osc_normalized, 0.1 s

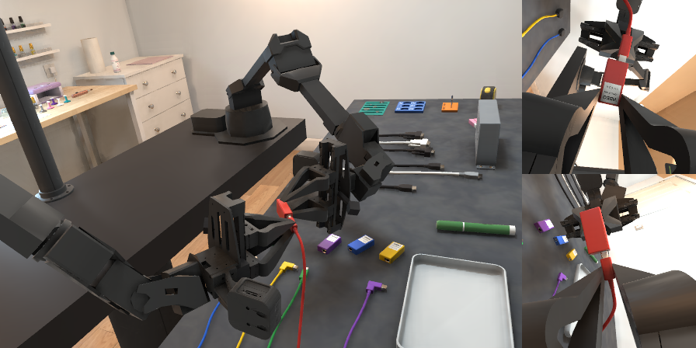R 471 -85 933, 38 92 -10, 9 7 99, 10. L 436 -21 927, -40 -91 9, 8 7 99, 21. Camera 695 -472 1225, -50 76 -42, 86 49 -13

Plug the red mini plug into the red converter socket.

[0.000, 0.000, 0.000, 0.000, 0.000, 0.000, 0.84, 0.000, 0.000, 0.000, 0.000, 0.000, 0.000, 0.51]
